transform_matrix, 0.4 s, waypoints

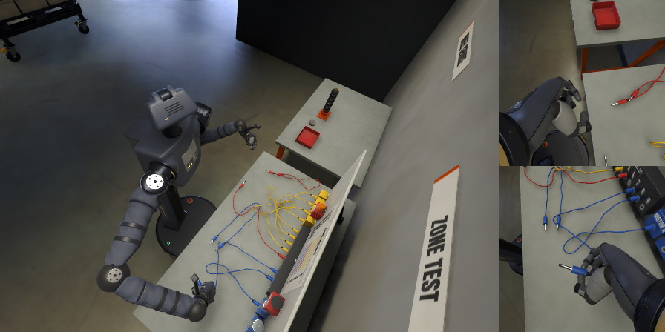R 346 -466 114, -56 9 -82, 69 61 -40, 3, tips 18 34 106, 18 59 108, 6 44 63, -10 42 56, -22 41 51. L 364 374 138, 44 -42 -79, -9 -90 43, 14, tips 17 -27 107, 17 -67 108, 6 -44 74, -10 -40 66, -21 -39 59. Base. Camera 482 -579 1311, -8 57 -82, 95 29 11
right matrix: -0.459 0.687 -0.563 0.346 0.790 0.605 0.094 -0.466 0.405 -0.401 -0.821 0.114; gripper: 0.003; thumb: 0.018 0.034 0.106; index: 0.018 0.059 0.108; middle: 0.006 0.044 0.063; ring: -0.010 0.042 0.056; little: -0.022 0.041 0.051
left matrix: 0.892 -0.089 0.443 0.364 0.121 -0.898 -0.423 0.374 0.436 0.431 -0.790 0.138; gripper: 0.014; thumb: 0.017 -0.027 0.107; index: 0.017 -0.067 0.108; middle: 0.006 -0.044 0.074; ring: -0.010 -0.040 0.066; little: -0.021 -0.039 0.059
base: 0.000 0.000 0.000

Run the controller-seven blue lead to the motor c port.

right matrix: 0.015 0.853 -0.521 0.337 0.919 0.193 0.343 -0.509 0.394 -0.485 -0.781 0.112; gripper: 0.000; thumb: 0.019 0.043 0.101; index: 0.020 0.048 0.102; ring: -0.011 0.042 0.056; little: -0.021 0.040 0.052
left matrix: 0.892 -0.089 0.443 0.364 0.121 -0.898 -0.423 0.375 0.436 0.431 -0.790 0.138; thumb: 0.017 -0.026 0.106
